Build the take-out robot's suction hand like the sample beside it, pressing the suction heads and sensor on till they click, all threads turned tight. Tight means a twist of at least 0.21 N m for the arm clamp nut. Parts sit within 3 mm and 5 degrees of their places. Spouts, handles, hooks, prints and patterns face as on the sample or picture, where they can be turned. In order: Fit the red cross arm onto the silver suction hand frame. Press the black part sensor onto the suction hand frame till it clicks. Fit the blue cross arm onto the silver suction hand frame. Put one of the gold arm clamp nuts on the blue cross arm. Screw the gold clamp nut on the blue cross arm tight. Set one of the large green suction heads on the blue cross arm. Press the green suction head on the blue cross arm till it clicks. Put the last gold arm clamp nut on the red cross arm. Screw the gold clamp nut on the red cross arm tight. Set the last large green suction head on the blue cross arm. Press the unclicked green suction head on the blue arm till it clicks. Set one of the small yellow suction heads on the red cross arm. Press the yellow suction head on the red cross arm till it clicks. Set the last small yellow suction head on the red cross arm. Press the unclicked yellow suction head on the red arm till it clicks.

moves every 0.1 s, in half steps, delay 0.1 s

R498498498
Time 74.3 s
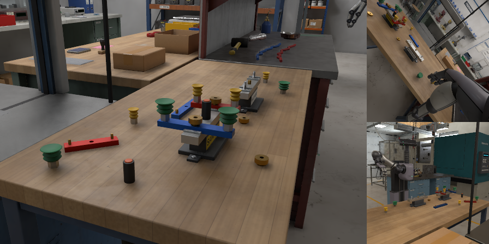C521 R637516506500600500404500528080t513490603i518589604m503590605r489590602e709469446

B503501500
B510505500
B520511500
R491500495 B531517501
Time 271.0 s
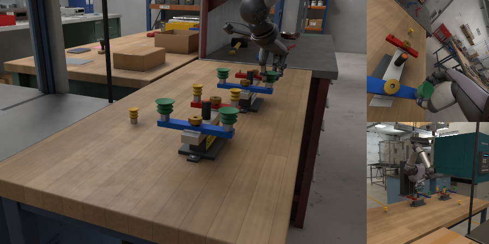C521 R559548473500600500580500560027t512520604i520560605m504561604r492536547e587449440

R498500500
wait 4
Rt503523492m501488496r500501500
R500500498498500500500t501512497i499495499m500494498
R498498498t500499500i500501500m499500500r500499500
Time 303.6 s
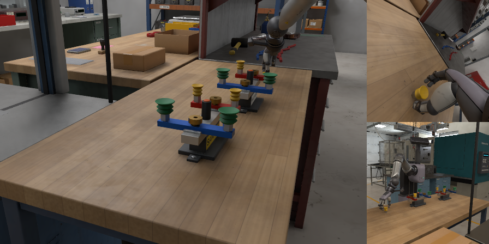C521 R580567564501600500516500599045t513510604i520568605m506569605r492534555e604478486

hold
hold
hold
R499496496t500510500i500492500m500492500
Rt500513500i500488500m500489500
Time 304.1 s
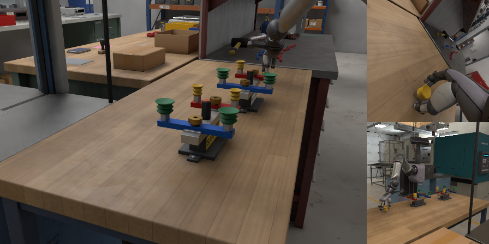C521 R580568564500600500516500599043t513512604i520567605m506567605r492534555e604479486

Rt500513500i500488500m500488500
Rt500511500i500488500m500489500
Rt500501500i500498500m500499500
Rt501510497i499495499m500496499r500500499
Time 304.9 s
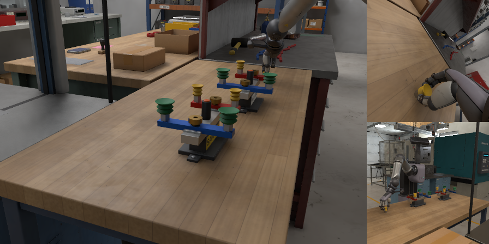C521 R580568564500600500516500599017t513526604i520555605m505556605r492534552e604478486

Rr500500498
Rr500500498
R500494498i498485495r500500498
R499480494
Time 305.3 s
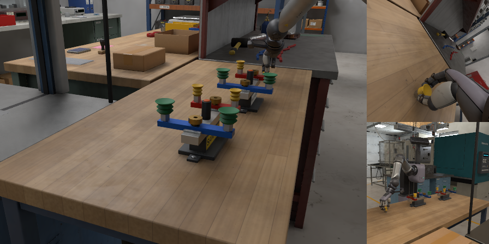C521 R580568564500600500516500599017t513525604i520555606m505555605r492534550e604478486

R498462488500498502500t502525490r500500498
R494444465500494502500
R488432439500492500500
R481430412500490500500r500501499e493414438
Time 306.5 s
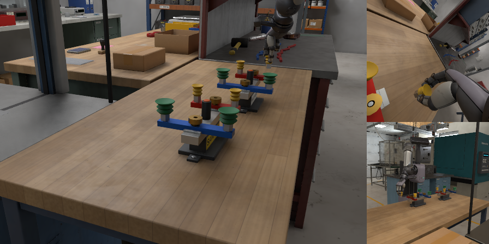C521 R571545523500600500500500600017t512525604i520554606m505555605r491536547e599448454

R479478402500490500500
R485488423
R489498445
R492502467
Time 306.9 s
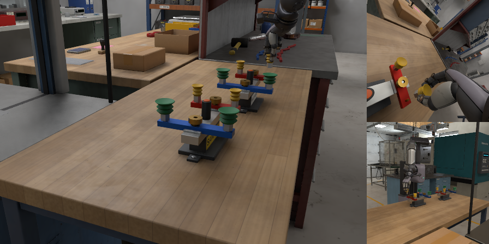C521 R568542510500600501496499600017t512525604i520554606m505555605r491536547e599444443

hold
hold
R499500494
hold
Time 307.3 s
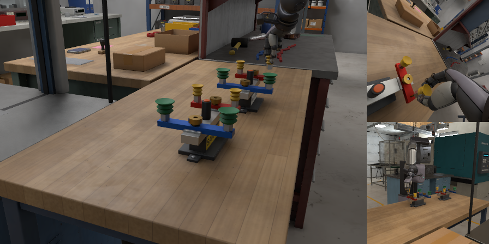C521 R568543508500600500496500600017t512525604i520554606m505555605r491536547e598444442

hold
R499502496502506502500t504525489m499487494r500501500
R499506496506512501500
R499510496506512501500
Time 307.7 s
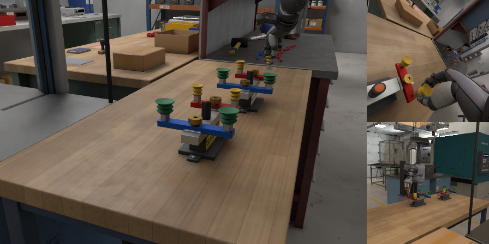C521 R568543508499600501498499600017t513525604i520555606m505555605r491536547e596445440

R497512496504508501500
R499512496
R502510498
R502510498
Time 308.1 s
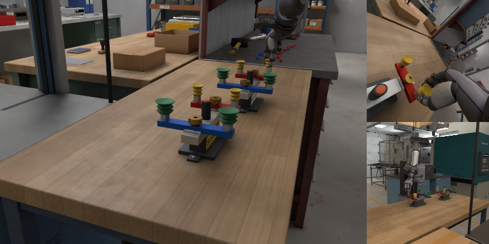C521 R568546507499600503502497600017t513525604i520555606m505555605r491536547e590446437

R500510498
hold
hold
hold
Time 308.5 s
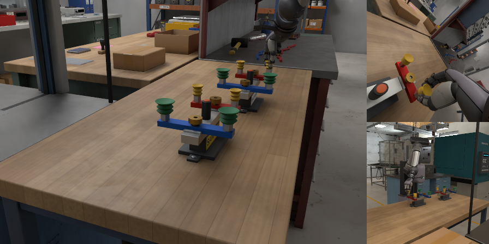C521 R568546507498600503502497600016t513525604i520555606m505555604r491536547e588447437

hold
R500502498t502524490i498485494
R500506498
R500512498500498500500
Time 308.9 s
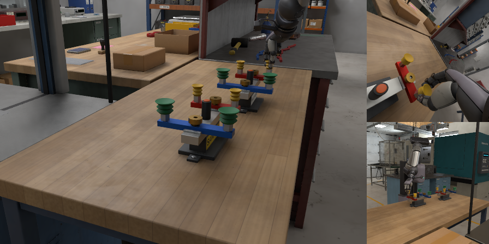C521 R568547507498600503502497600016t513525604i520554605m505555604r491536547e587448437

R500516498500496500500
R500518498500494500500
R500520498
R500522498
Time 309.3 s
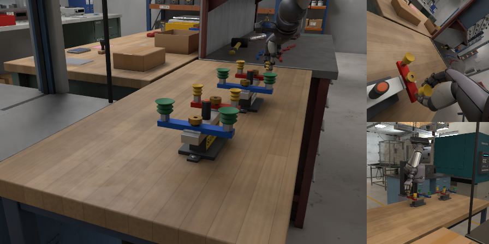C521 R568548507498600504500496600016t512525604i520553605m505554604r491536547e580451433

R500522498498498498500
Rt503526489i498488496m500489496
hold
R500502502498500498500
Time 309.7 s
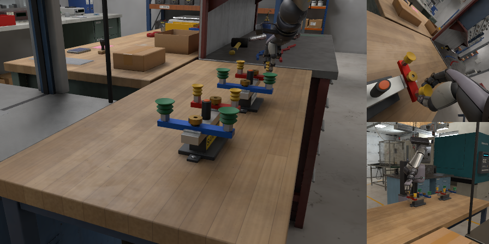C521 R568548507498600504499496600016t512525604i520553604m505554603r491536547e576454430

hold
hold
hold
hold
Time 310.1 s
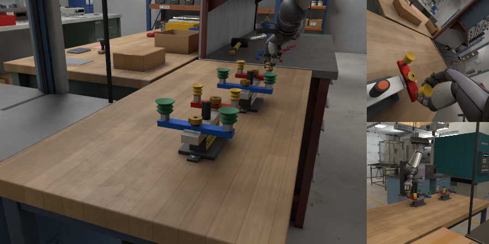C521 R568548507498600504499496600016t512525604i520554605m505555604r491536547e581451433

hold
R498500498t502515496i499493498m500493498
R498496498t500501500i500499500m500499500
R498494498t500499500i500501500m500501500
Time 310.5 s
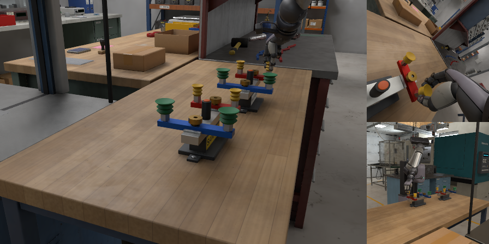C521 R568548507498600503499497600018t512524604i521554605m505555604r491536547e583450434

Rt500498500i500503500m500503500
R500496498t500497500i500504500m500504500
R500494498t500493500i500508500m500508500r500499502
R500488498t501485500i500515500m500515500r500498505
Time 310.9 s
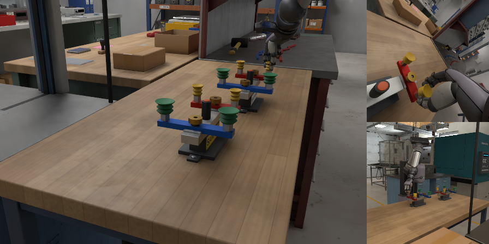C521 R568547507499600503499497600026t512520604i521558605m505559605r491536547e585449435

R500478498498500498500m500512500r501498505
R500464498i499509500r501498505
R501452496496500499500t500496500r500499504
R501458484496500499500e575476509
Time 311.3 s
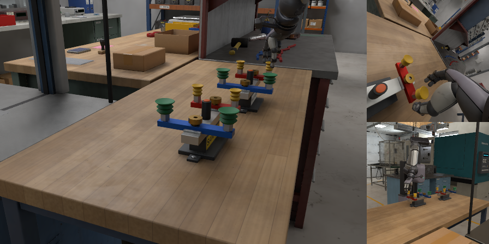C521 R568542507499600502499498600051t512507604i520571605m505571605r492534554e597444440

R500470467496500499500r500500502e540484485
R501488457e509490470
R498498456498500498500e496494466
R500508467
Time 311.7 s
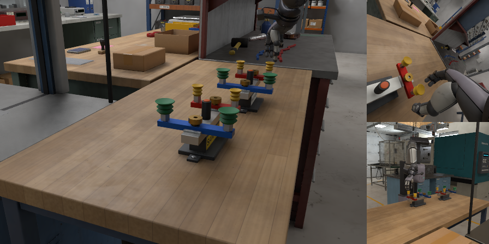C521 R568540502500600500499500600052t512507604i520571605m505571605r492534555e601442437

R501514480
R500520490
R499522494
R499522496
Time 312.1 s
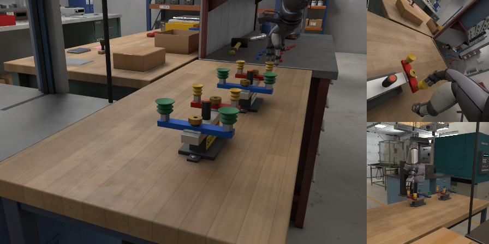C521 R568543500500600500499500600052t512507604i520572605m505571604r492534555e597443435

R500522498
R502526498m501500501
R502530498
R500530498m501500502
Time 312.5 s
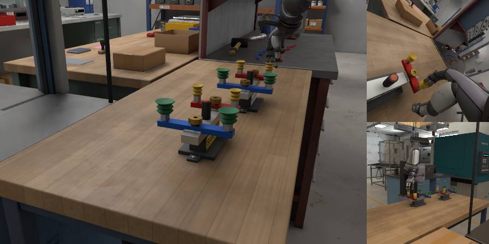C521 R568544500500600502499498600053t512507604i520573605m505572604r492534555e592444432

R500528498i500498501
hold
hold
Ri500497500
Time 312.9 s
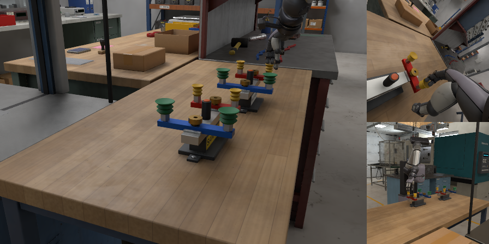C521 R568544500500600503499497600053t512507604i520573605m505572604r492534555e590445431

Rm500500502
R500518498t500505500i500495500m500496501
R500506498t500506500i500494500m500495501
R500492498
R500484498t500504500
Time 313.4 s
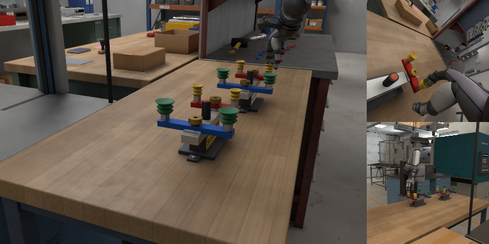C521 R568544500500600502499498600045t512511604i520570605m505570605r492534555e593445433

R500478502t501500500i500499500m500499500
R500478514t501508499i499497500m500497499
R499484529t501518497i499492499m500493498r500500498
R499494539t500504500i500497500m500497500r500501500
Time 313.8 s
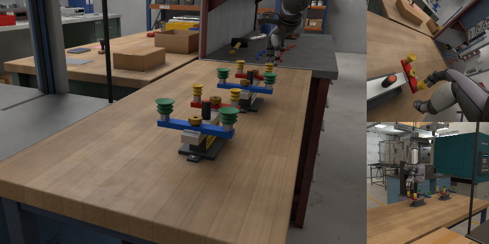C521 R568541502500600500499500600033t513519604i519565605m505565604r492534555e600443438

R499506539t499495501m500500501r500500501
R499522529i501503501
R498534514t500493501e443520502
R501534504i500501500
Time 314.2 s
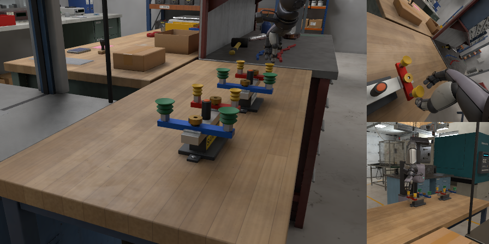C521 R568543507500600499499501600037t512515604i520565605m505565605r492534556e597445442

R500528500
R500518498
hold
hold
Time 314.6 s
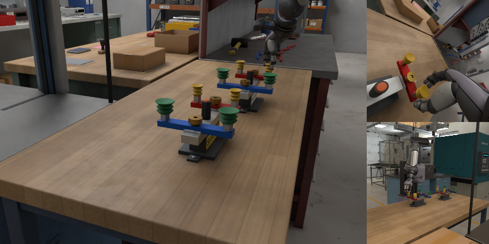C521 R568548508500600500499500600039t513514605i520565605m505565605r492534556e590447440

hold
hold
Rt500509500i500492500m500491500
Rt500513500i500488500m500488500
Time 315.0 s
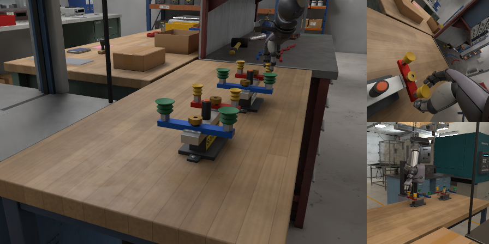C521 R568548508500600500499500600036t513515605i520564605m505564605r492534556e590447440

Rt500513500i500488500m500488500
Rt500502499i500498500m500499499
Rt500505498i499499499m500498498r500500499
Rt501510496i499497498m500496497r500500497
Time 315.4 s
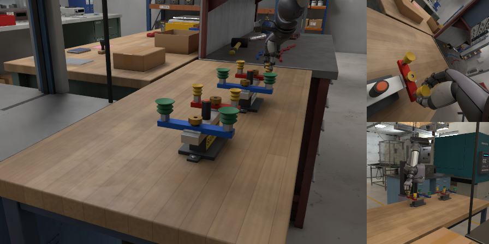C521 R568548508500600500499500600022t513522605i520556605m505557605r492534556e590447440

Rt501512497i499495499m500494498
hold
Ri499495499m500494498r500500498
Rt501511497r500500498
Rr500500498
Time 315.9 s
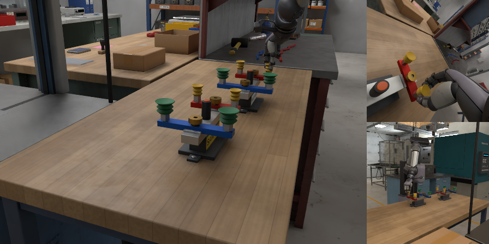C521 R568548508500600500499500600019t513524604i519555605m505556605r492534551e590447440

hold
Rr500500498
hold
R500496498
R500494498t500511497r500501498
hold
R500492498
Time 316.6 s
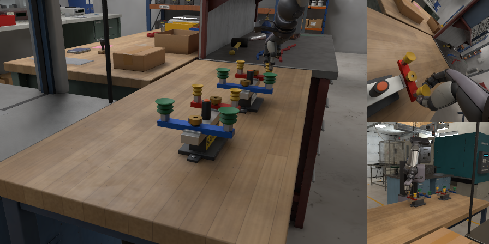C521 R568548508500600500499500600019t513523604i519555605m505556605r492534548e590447440

hold
Rr500501499
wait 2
R502496498t500506498i500498499m500497499
R502498498t501500500i500499500m500499500r500499501
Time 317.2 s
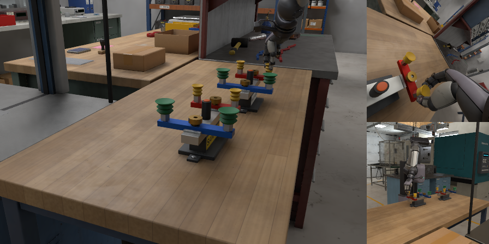C521 R568548508500600500499500600020t513523604i519556605m505556605r492536547e590447440

Rt500499500i500502500m500502500
Rt500498500i500503500m500503500
Rt500497500i500504500m500504500
Rt500495500i500504500m500504500r500500502
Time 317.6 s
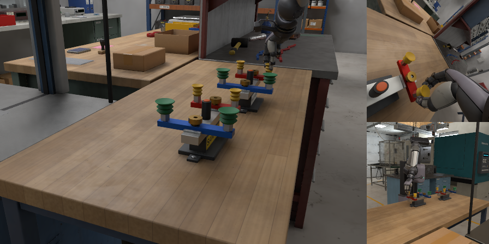C521 R568547508500600500499500600024t513521604i520558605m506558605r492535548e590447440

Rr500499504
Ri500502500m500502500r500499505
Rr500499505
R500498498
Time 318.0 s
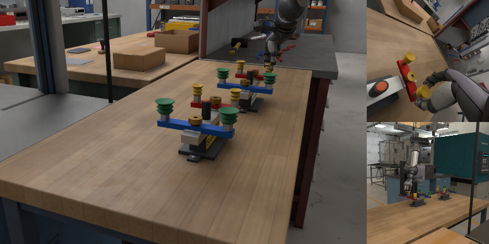C521 R568548508500600500499500600032t513517604i520561605m506562605r492534552e590447440

Rr500500502
hold
R500496498t500496500i500504500m500504500
R500482498t500488500i500513500m500513500r500500501
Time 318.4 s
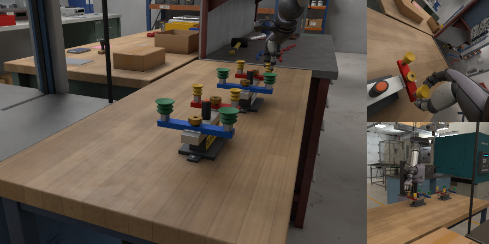C521 R568547508500600500499500600034t513516604i520562605m506562605r492533555e591447440

R499464496t500480500i500521500m500520500
R503438493t500480500m500520500
R510418486i500512500e574470469
R518412473e532476417
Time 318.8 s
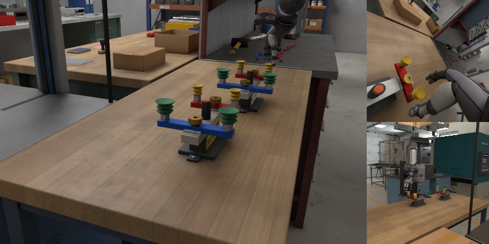C521 R568540507500600500499500600076t513495605i520583605m506584606r492533556e601443441

R523416459i500502500e491488376
R519432458e477498380
R511454470e480504418
hold
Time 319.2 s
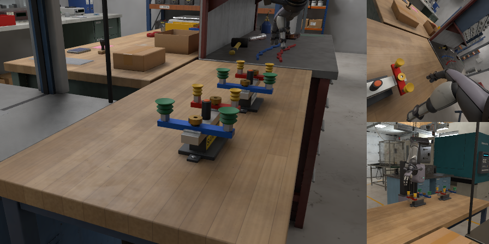C521 R572528501500600500499500600080t513493604i520585606m506586605r492533556e600442423

R501492496
hold
hold
hold
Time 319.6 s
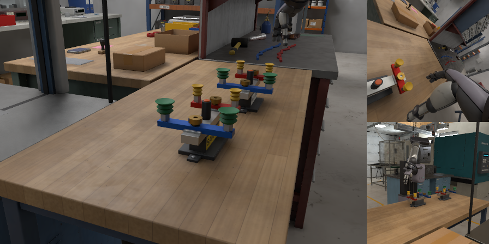C521 R572527501500600500499500600080t513493604i520585605m506586605r492533556e599442421

hold
hold
hold
hold
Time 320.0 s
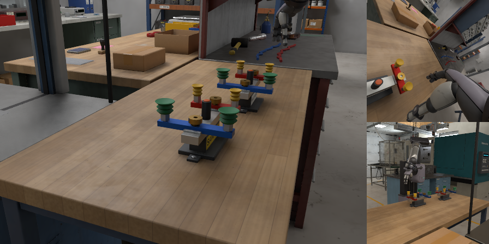C521 R572527501500600500499500600080t513493604i520585605m506586605r492533556e599442421

hold
hold
hold
